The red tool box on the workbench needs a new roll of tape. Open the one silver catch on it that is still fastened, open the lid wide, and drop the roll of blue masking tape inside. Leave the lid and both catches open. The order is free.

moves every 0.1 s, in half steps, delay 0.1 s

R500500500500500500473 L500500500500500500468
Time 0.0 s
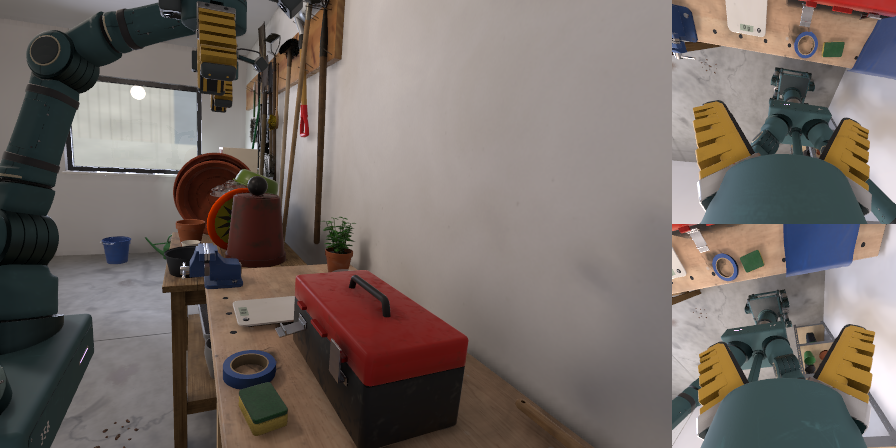C511 R463485362500600500536500407087e397466319 L438483452500600500536500407087e360465450

R504512505501500498500 L508512498501504498500
R511530512503500495500 L520530494504510498500
R520554520504500491500 L535552490508518496500
R529576529504500486500 L550574485511526495500
R534586532505500484500 L557586482512528493500
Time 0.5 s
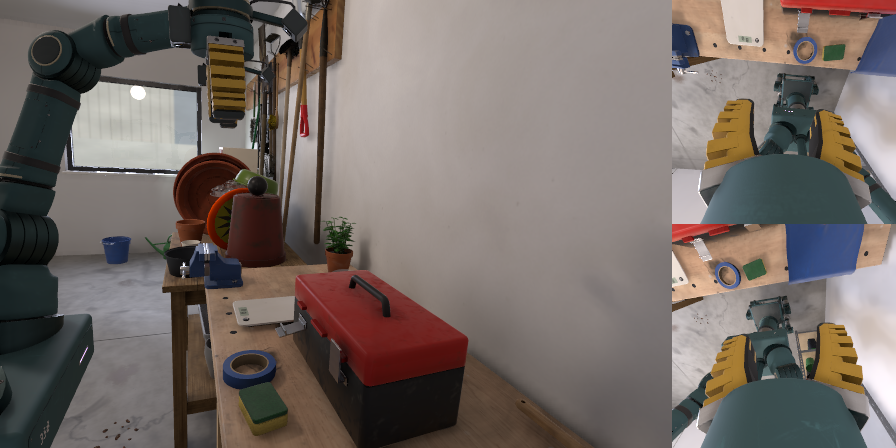C511 R467496367507600502536500407061e397466318 L445494449503600505523504403057e362466449

R535590535507498486500 L559588484513530492500
R535592535508498484500 L560590482513532492500
R535594535507500483500 L561590483513532492500
R536594536507500483500 L561590483513530492500
R536594536508500484500 L561592483513530492500
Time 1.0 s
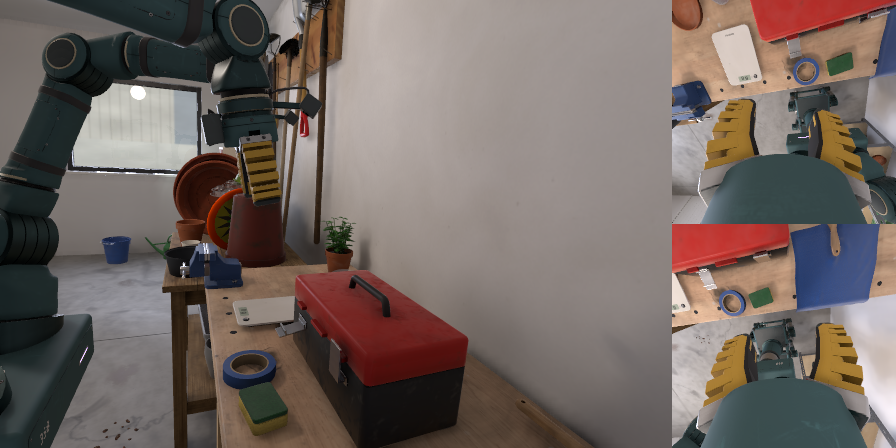C511 R477521376521597508536500407061e401467319 L461518445513598514496515401056e371467447

R536594536508498484500 L560590482513532492500
R536592536507498483500 L561590480513532492500
R535592535507500483500 L560590482513530492500
R534594536508500481500 L561590483513532492500
R535594537508500481500 L561588483513532492500
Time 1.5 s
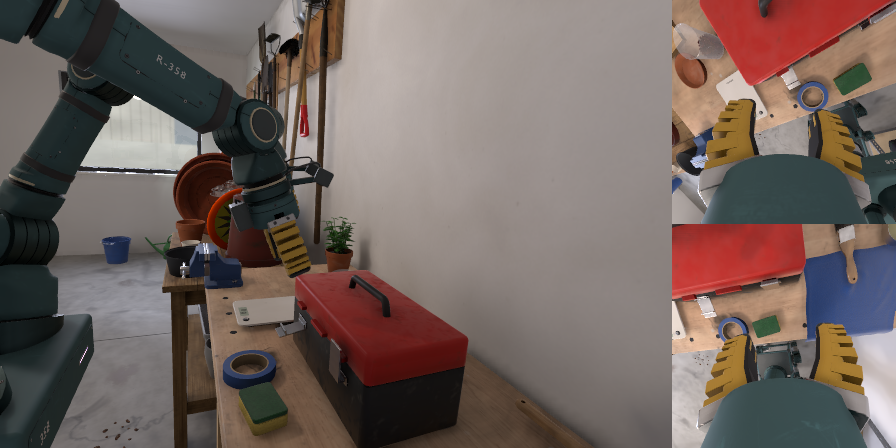C511 R487547386536592514537500407061e414470323 L478543439524595520469528409056e386472443

R536592536507498483500 L561590483513530492500
R536592536508498484500 L561590483513530492500
R535590535508500484500 L559586484513530492500
R526576529506500487500e550528540 L550572485510526492500
R519554522504500491500e538522530 L537554491508518496500
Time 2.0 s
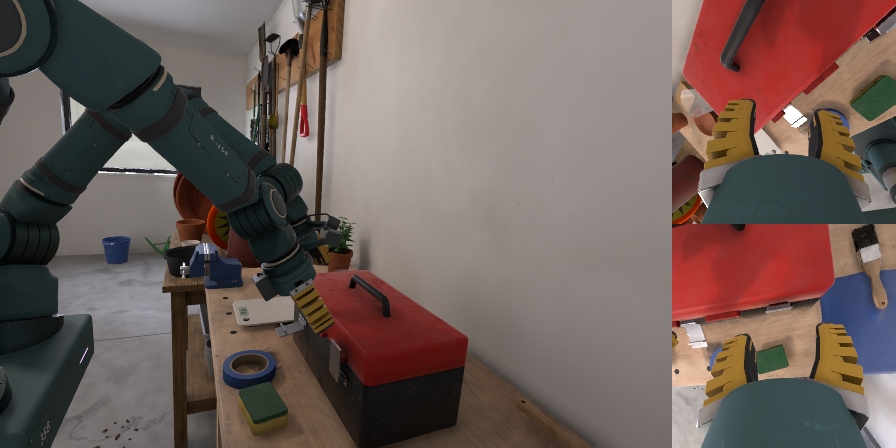C511 R496570395548586520538500407061e430477333 L493566434536590522448540424056e402482438

R513532513503500492500 L522532493505512496500
R506512506 L509512497
hold
L499498502
hold
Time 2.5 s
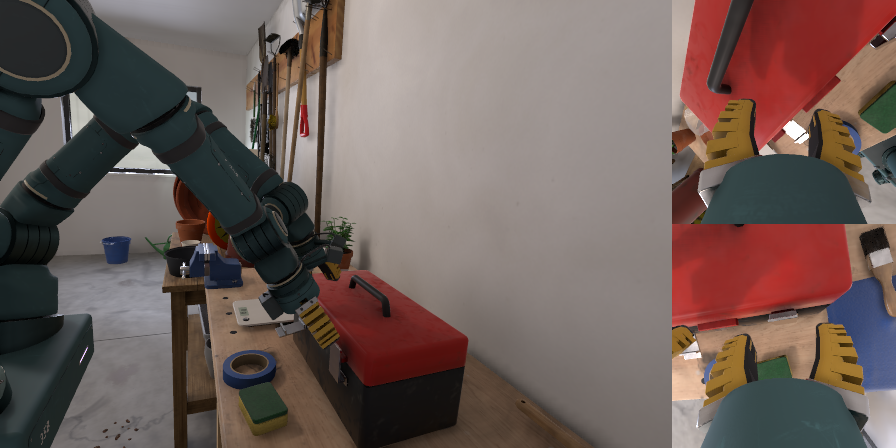C511 R497575396550584521538500407061e433479335 L496570434539589522445542428056e406484437

hold
R509516504 L505514503
R516530508 L508530505
R524540511 L512542508
R522538510 L511542505
R516530508 L506534502
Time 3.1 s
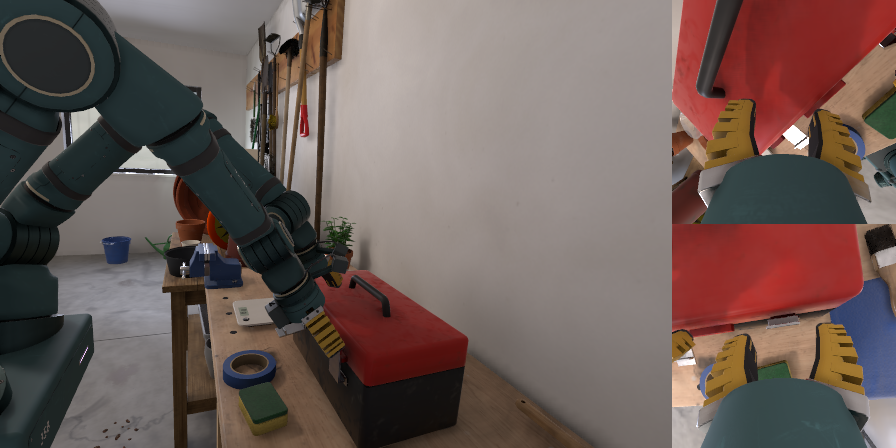C511 R501581398550584521538500407061e438484339 L498577435539589522445542428056e410488436

R511522505 L502524501
R508512503 L502518501
hold
hold
R502500501500500500460 L502516501498500503507
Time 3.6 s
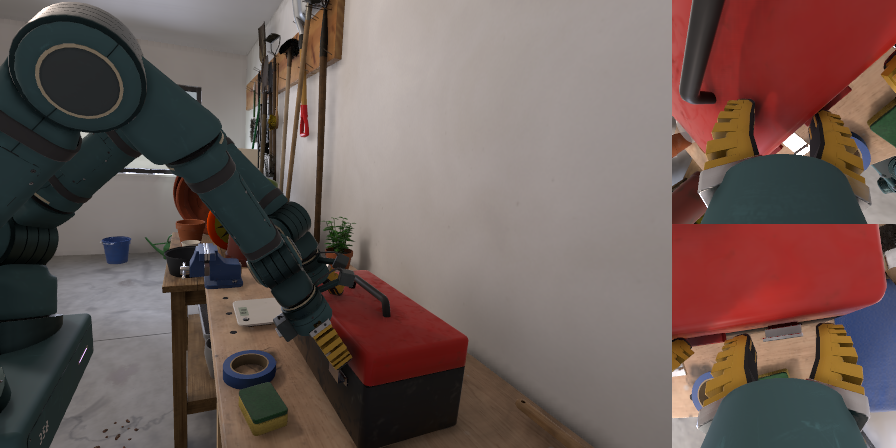C511 R503585399551584521538500407061e441486341 L499579435540588524446544429057e411488435

R502502501500500500460
R503502502500500500460
hold
R504502501500500500460
R502502501500498500460
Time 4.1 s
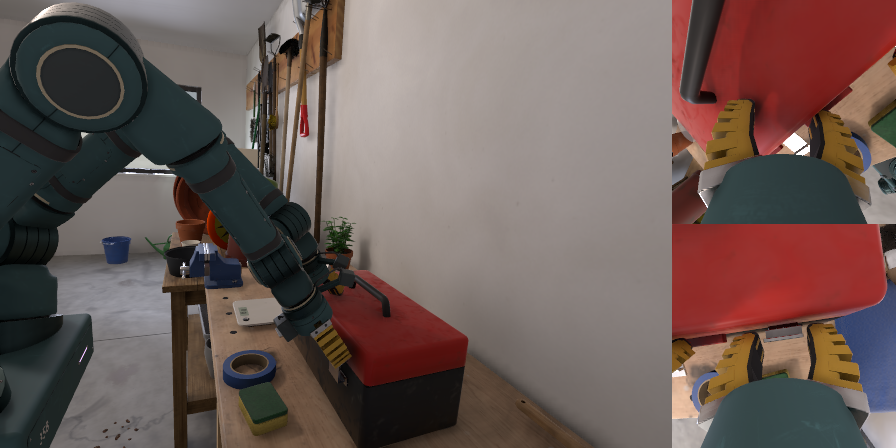C511 R503585399551584521538500407040e441486341 L499580435540588524446544429058e411488434

hold
hold
R503504502499500502500
hold
hold
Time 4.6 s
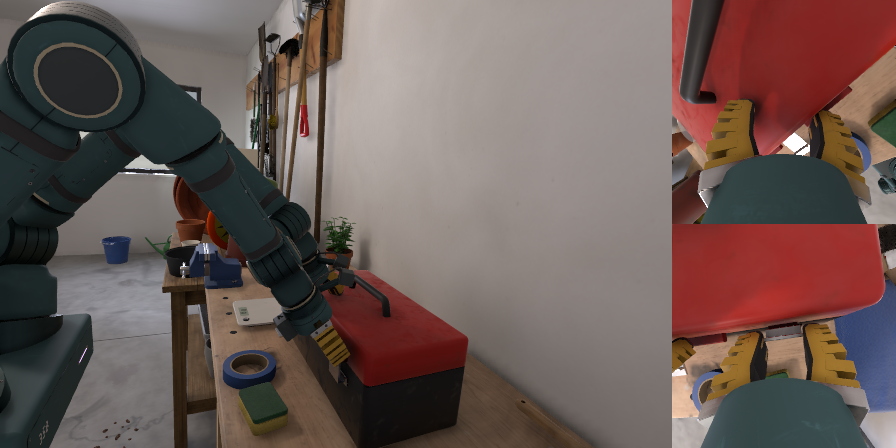C511 R503585399551584521538500407039e441486341 L499580435540588524446544429058e411488434

R497506498 L503516502
R489506495 L505516503
R481508492 L505516503
R476514489500500500500 L509516504496500502504
R469528485501500496500
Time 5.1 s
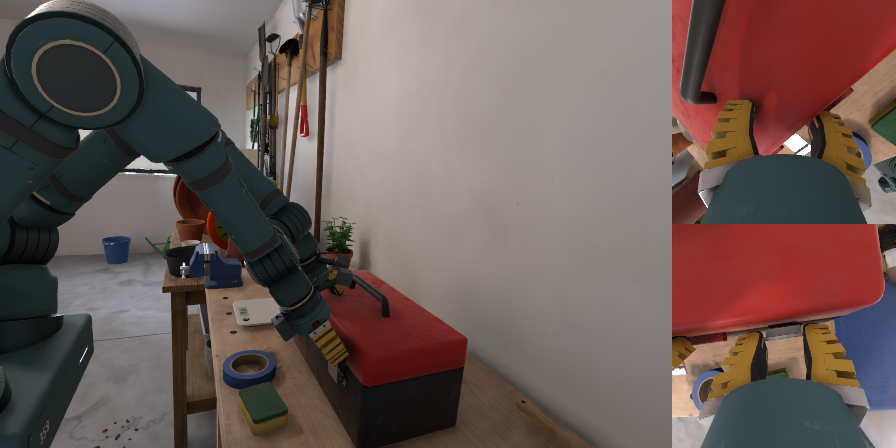C511 R501585399552583521538500407039e440485340 L498580435540589524445544429058e411489435

R464542481502500494500 L511516505
R476548486503500492500 L505516503
R481554490504500493500 L501514503496500502510
R489556495504500493500 L493506500495500504510
R497556498504500493500 L485494497
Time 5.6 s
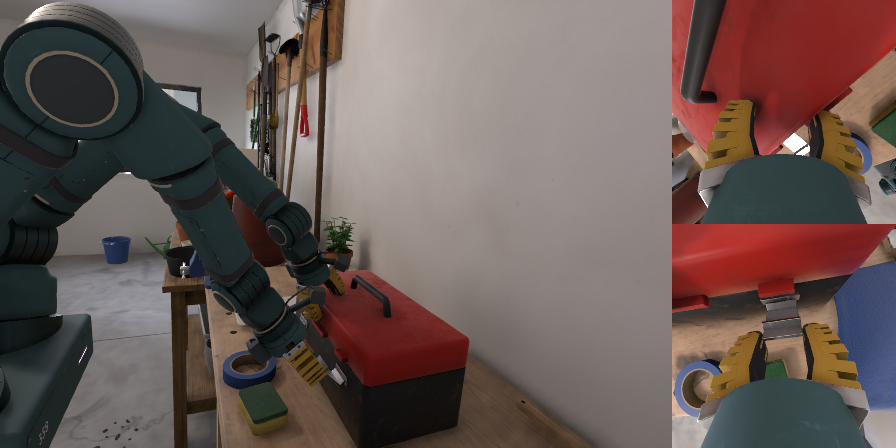C511 R493593395557579523538500408040e443488337 L499579435541588524445544429057e411489435

R503550502504500493500 L483474496
R505542503502500494500 L484454495
R505526503501500496500 L487456494
R505516503501500498522 L492468497
R503508502 L498484499
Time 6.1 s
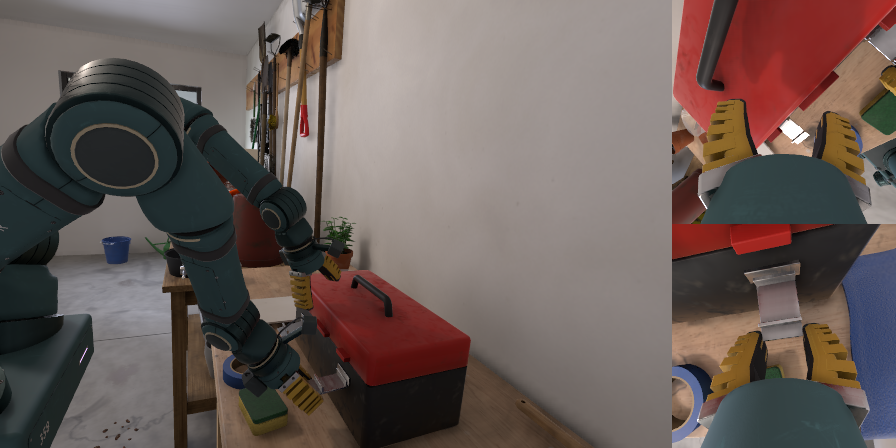C511 R493605395562575525538500407039e453500334 L495571434539589522445542428069e405483437

L500496500
hold
hold
hold
hold
L500500500
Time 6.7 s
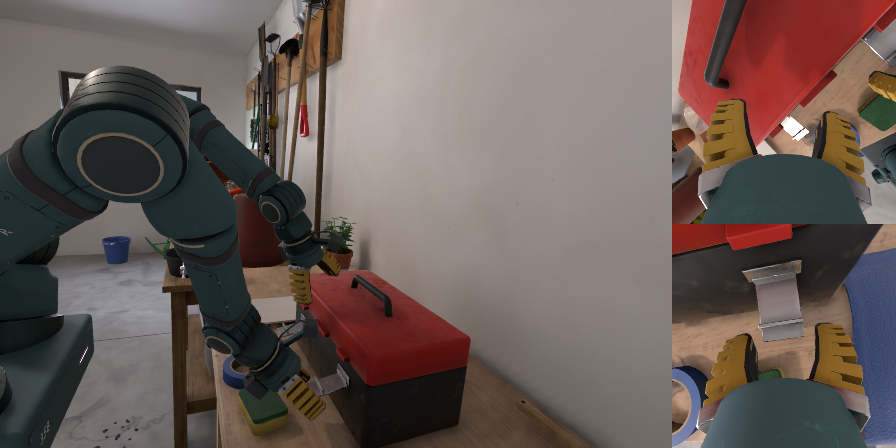C511 R494606395561575525538500407060e453501335 L495570434539589522445542428069e405483437

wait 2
R486488496 L483504515501502503478
R472472491e476470496 L463510531498504506500
R461462505501504491500e477470506 L440516551495504511500
R456462526504510483460e489484524 L425522563493506514500
R465474549505514477460e507506548 L421524570493508514500
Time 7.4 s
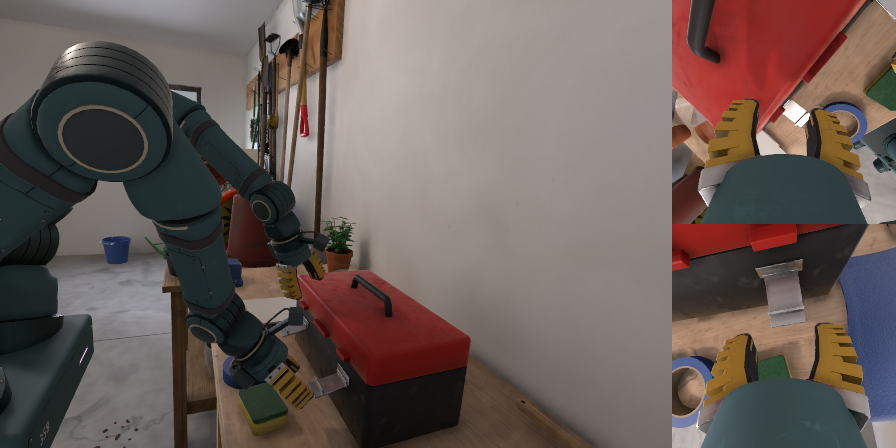C511 R486598397567570524535499406060e449495336 L483573444533593518439536429048e398480446

R476484566508518474460e520526571 L421524570493508514500
R477488576509518472500e522536586 L418526570492508516500
R478486581508518469460e516540599 L415524571492508516500
R492492578507518471460 L419524569495508516500
R509500570508516474500 L425522563495506516500
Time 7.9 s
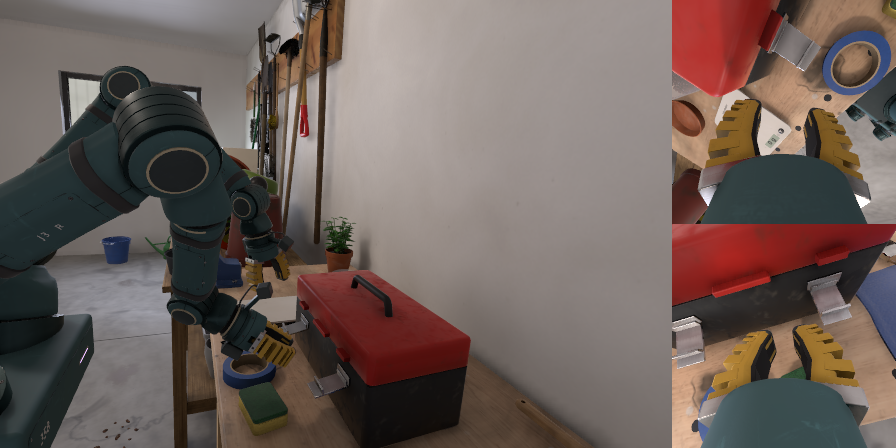C511 R481595417586549516518499402021e454504359 L461580463521597510430523432048e386478460

R527508549505510482500 L440518551494504513500
R534512525502506489500 L459512537496504509500
R523508508 L476506518
R508502503
hold
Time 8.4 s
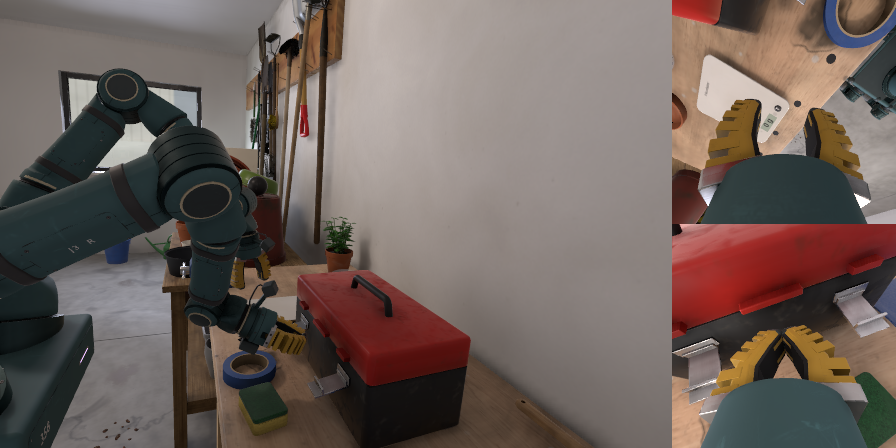C511 R487597424591540512513500401000e456511367 L451582472515599507427516434048e381478466

hold
hold
hold
R516500505
R530498513
R536496514
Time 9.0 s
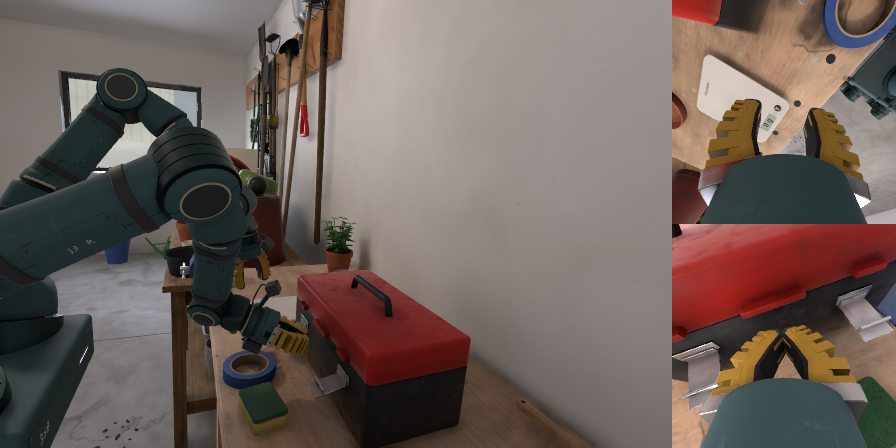C511 R490596425591541512513500401000e456511367 L451582471515599507427516434048e381478466

R533488512
R519474508
R508458503
R509434504
R513418506
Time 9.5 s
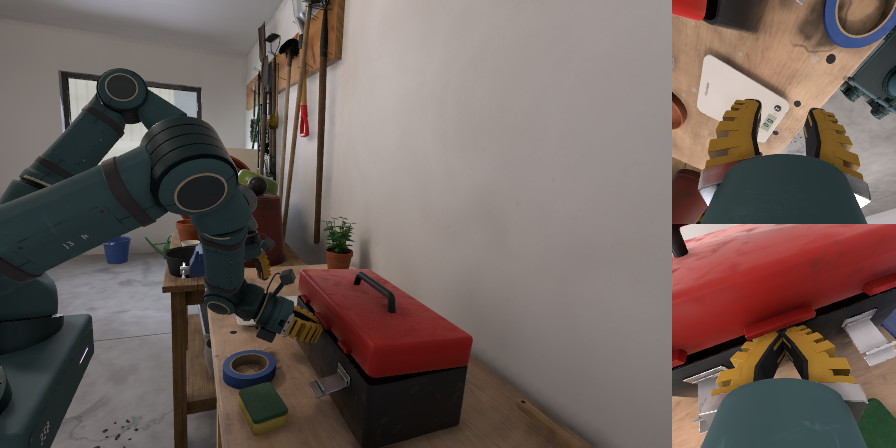C511 R495588427591541512513500401000e454506364 L452582471515599507427516434048e381478466

R522408510501500498500
R530408513
R537410517501500498500
R545416520
R551422521501500498500
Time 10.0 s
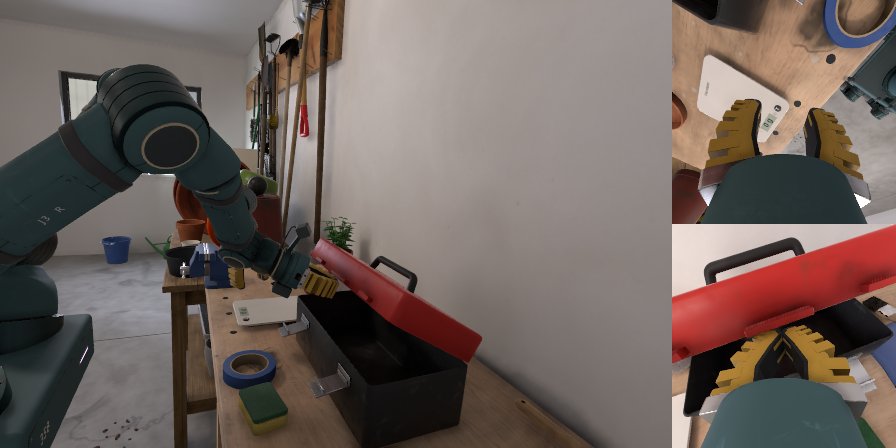C511 R504564431591540512513500401000e447494358 L452582471515599507427516434048e381478466

R557426523501500496500 L501502498
R562432526 L500508486499502502500
R567440530 L500518467498502503500
R567452530501500498500 L501528443497502505500
R570458529 L500536423497504508500
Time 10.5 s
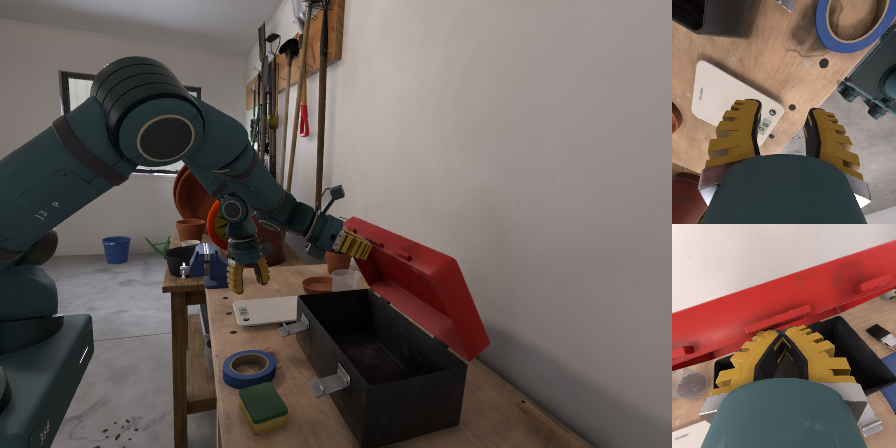C511 R521547438592538512513500401000e447495360 L452586465513599506426513435048e385479464

R565468526 L499540413497504508500
R557476523 L499542413497504508500
R546486521 L499542413495504508500
R538492518 L501540415495504508500
R524496511 L500540416496504509500
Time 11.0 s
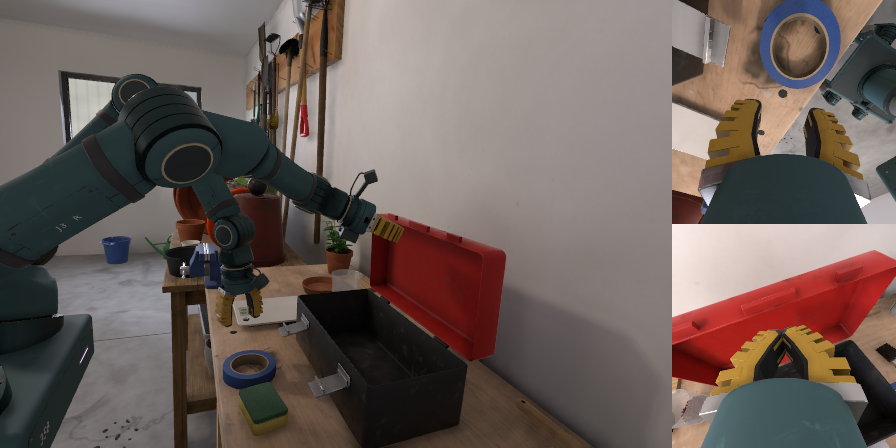C511 R535540444592538512513500401000e450502367 L451597441505600502422505437048e397483455

L499538421497504508500
L500528438497504505500
L500518460498502503500
L499510480
hold
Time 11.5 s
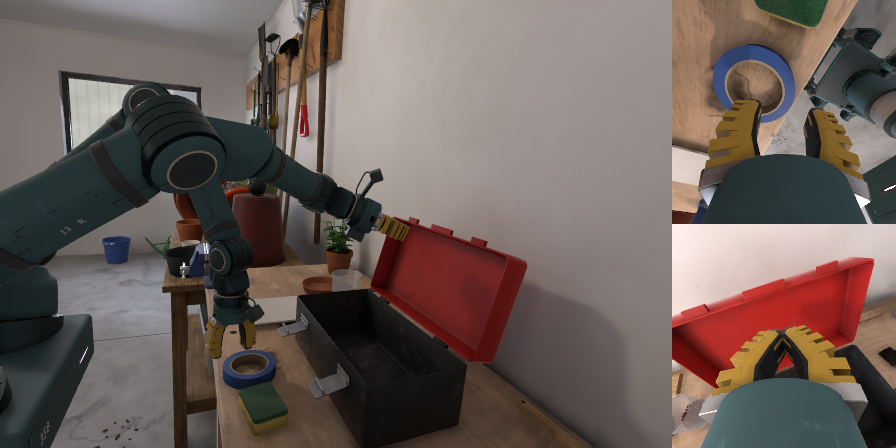C511 R536540444592538512513500401000e450502367 L451604427500600501421500439048e406487448

hold
hold
R491498485499500502540 L499520497
R480498468498500506540 L500542493
R469496446500500512540 L498552492
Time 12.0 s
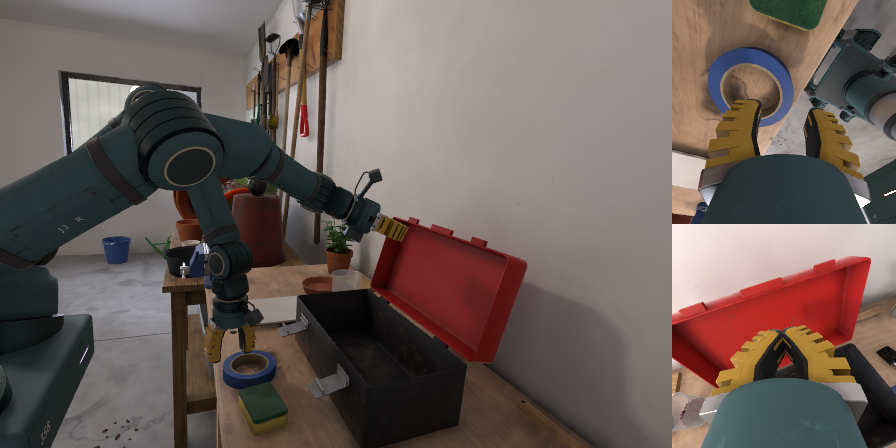C511 R534540441591539512513500401005e449499364 L451609426500600500421500439048e409489447

R460496430499500516540 L498550496
R452492423498500518540 L498542499
R452494420496500517525e470454425 L500532500498500499460
R451494418495500518500e466456425 L502520501500500500460
R453494419497502519500 L502508501500500500460
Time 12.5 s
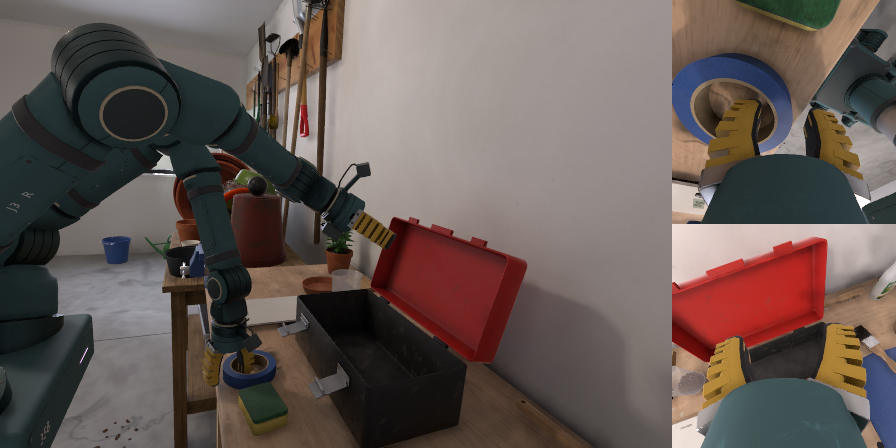C511 R522539420584553511513500401071e441486345 L451619426500600500421500439048e415496444

R452494420498502518500 L500502500
R455496427497500515500
R467496445498500513500 L500500500500500500466
R479498462498500511500
R489500483498500506500
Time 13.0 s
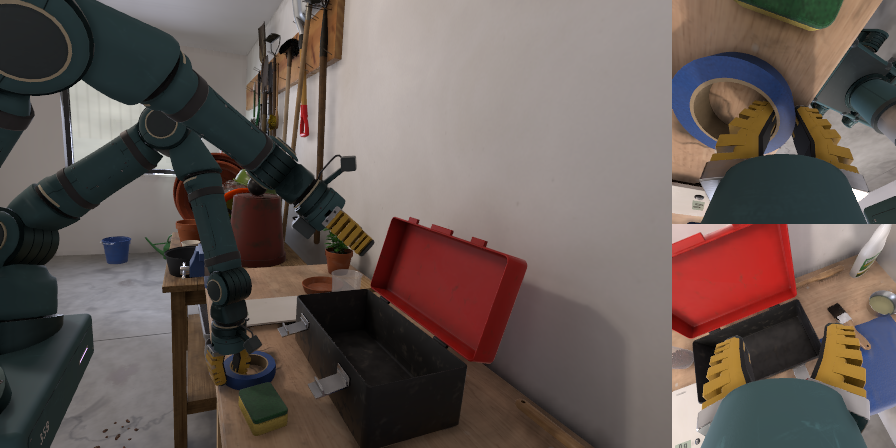C511 R511537404577563510513500401071e430478332 L451619425500600500421500439015e415495444

hold
R501500498
hold
hold
hold
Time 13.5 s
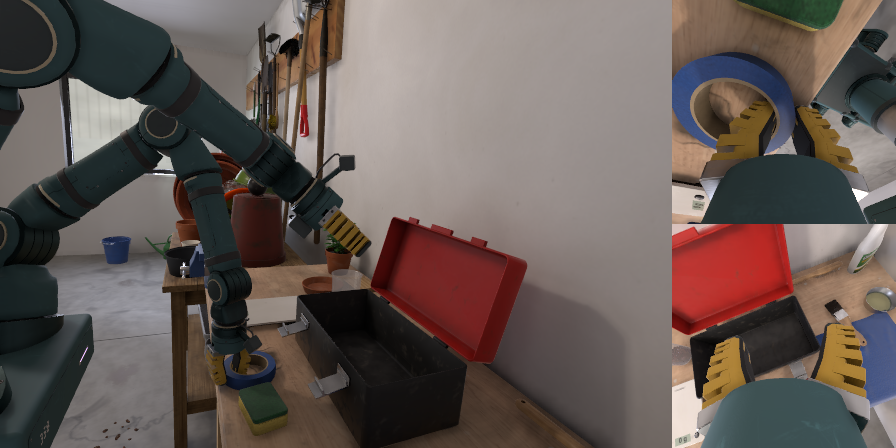C511 R510537403576564510513500401071e430478331 L451619425500600500421500439014e415495444

L500482500
L500462500
L500454500
L500458500
L500474500
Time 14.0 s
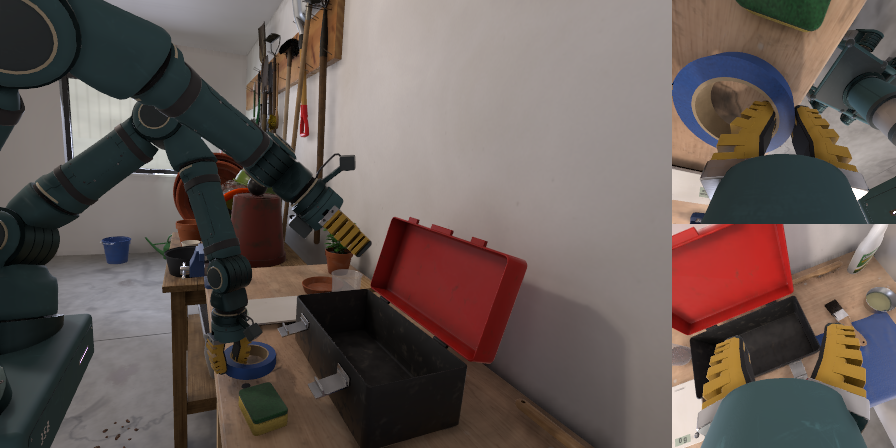C511 R510537403576564510513500401071e430478331 L451610426500600500421500439014e410490446

L500490500
hold
hold
L500478500
L500452500
L500424500
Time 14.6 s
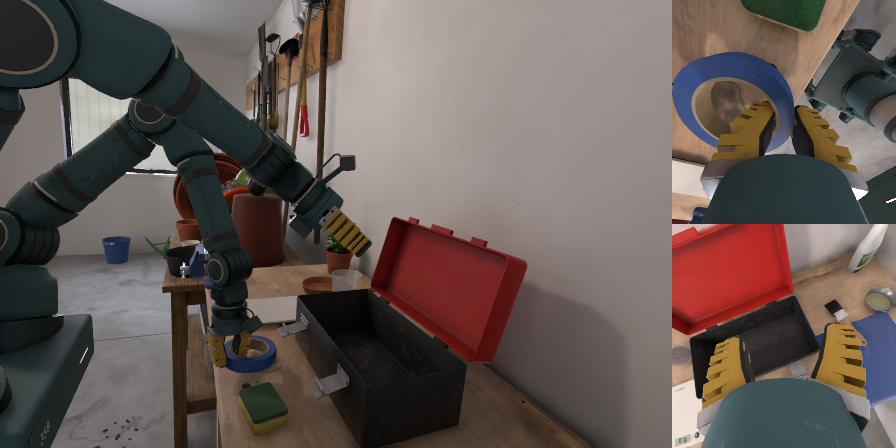C511 R511537403576564510513500401071e430478331 L451606426500600500421500439014e406487448

L502406501
L517400507
L536408514
L565436526
L587468536
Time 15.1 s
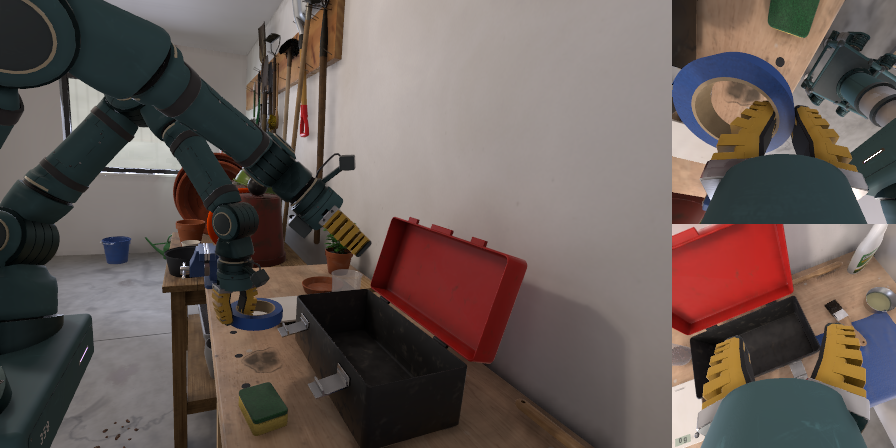C511 R510537403576564510513500401071e430478331 L456581428500600500421500439014e396480452

R502502501 L599490539
L602498541
L601500540
L601498540
L602498541
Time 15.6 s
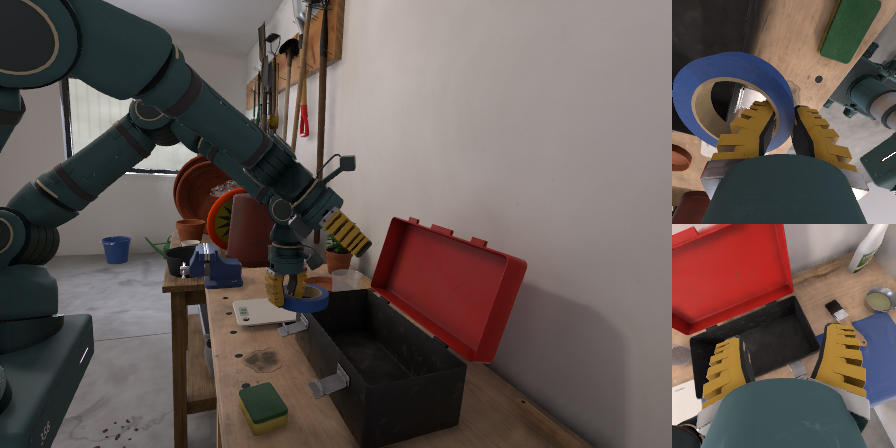C511 R510537403576564510513500401071e430478331 L483579438499600499421499439014e411494453

L601500540
L596504537
L590506535
L569530526
L542562516
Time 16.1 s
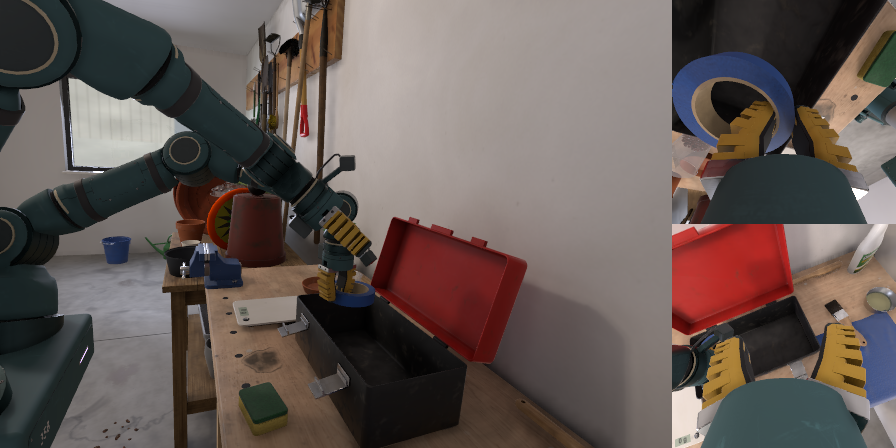C511 R511537403576564510513500401071e430478331 L508580448499600499421499439014e427517449

L522582507
L508586503
L502588501
L500588500
L500582500
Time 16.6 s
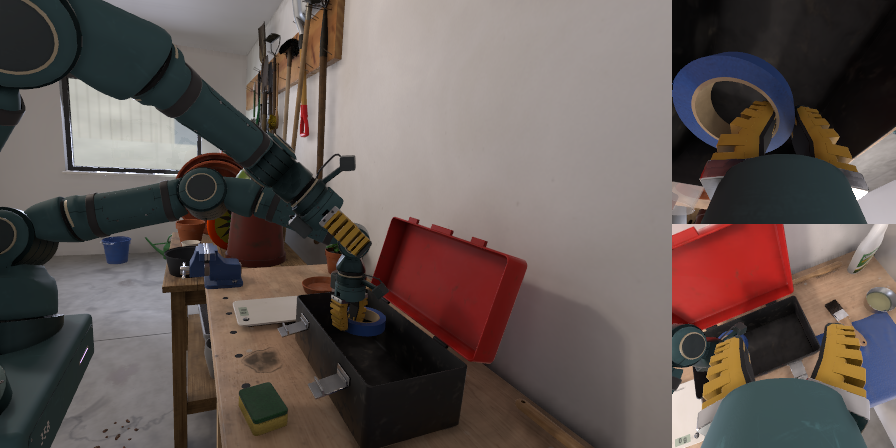C511 R511537403576564510513500401071e430478331 L513602449500600500421500439014e432531449

L500566500
L500550500
L500536500501500498534
L500522500
L500508500
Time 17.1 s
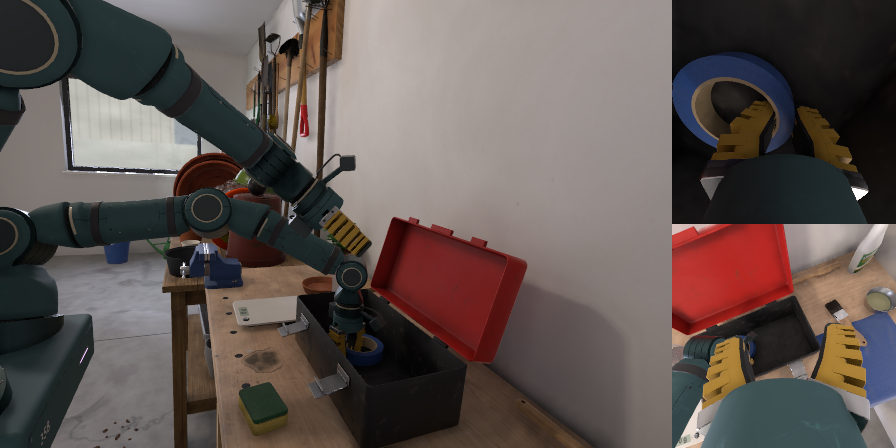C511 R511537403576564510513500401071e430478331 L513617449500600500421500439014e433539449

hold
hold
hold
hold
hold
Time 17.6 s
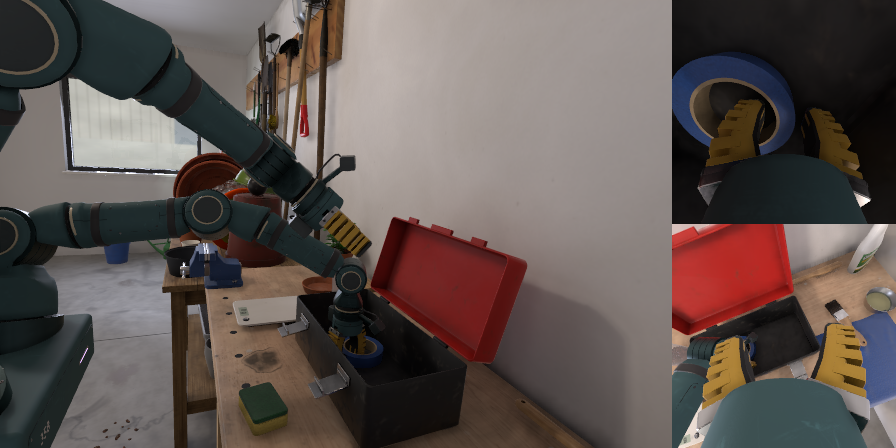C511 R511537403576564510513500401071e430478331 L513618449500600500421500439042e433539448

hold
L500478500
L500450500
L501418498
L499402497
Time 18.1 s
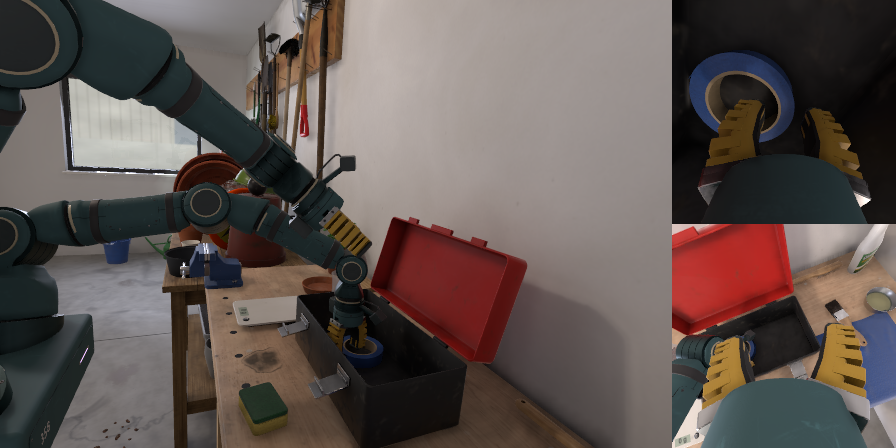C511 R511537403576564510513500401071e430478331 L513608449500600500421500439042e432533449

L500388500
L497390501499500502533
L484394495
L467406485
L441430473
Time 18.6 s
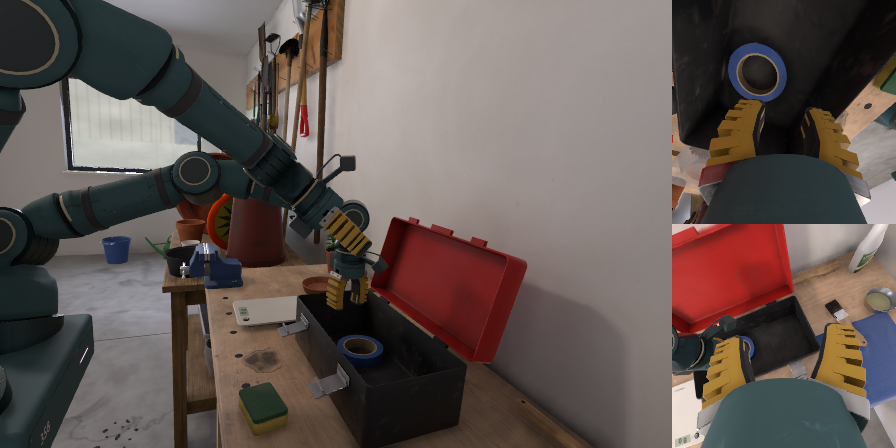C511 R511537403576564510513500401071e430478331 L509579448500600500421500439057e426514449

L418454465
L405464462
L405468462
L425476468
L446484476
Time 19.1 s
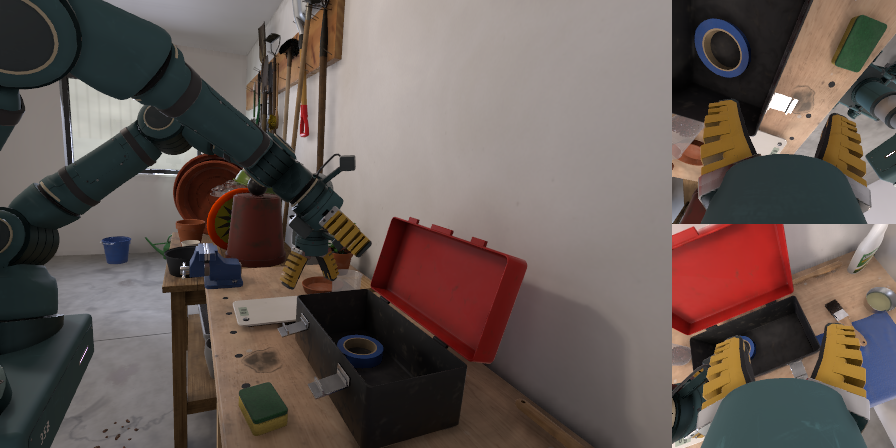C511 R510537403576564510513500401071e430478332 L486569439500600500421500439076e408490452

L472492489
L491498496
hold
hold
hold
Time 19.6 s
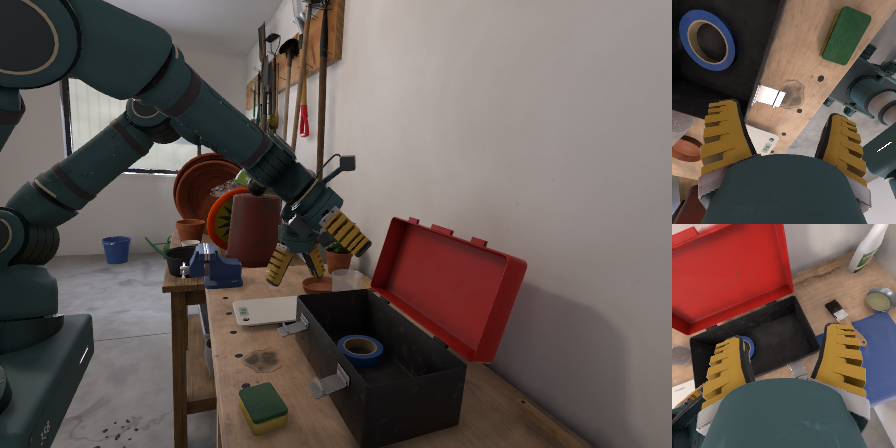C511 R511537403576564510513500401071e430478332 L483568437500600500421500439076e405488452

hold
hold
hold
hold
hold
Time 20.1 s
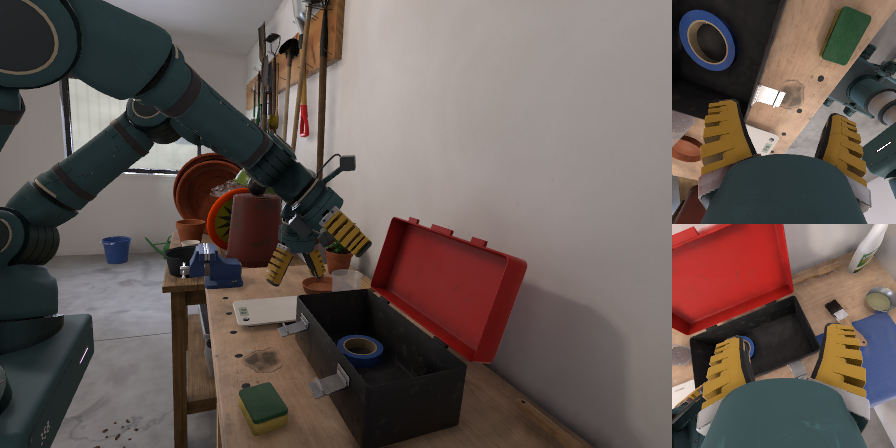C511 R511537403576564510513500401071e430478332 L483568437500600500421500439076e405488452

hold
hold
hold
hold
hold
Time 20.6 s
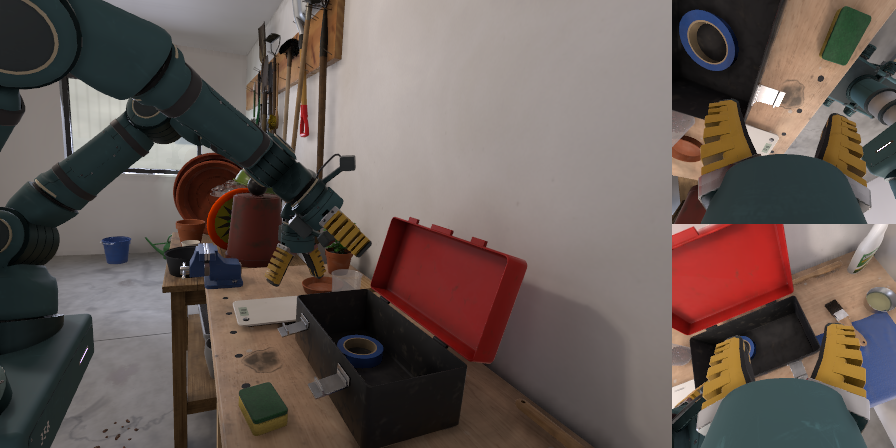C511 R511537403576564510513500401071e430478332 L483568437500600500421500439076e405488452

done
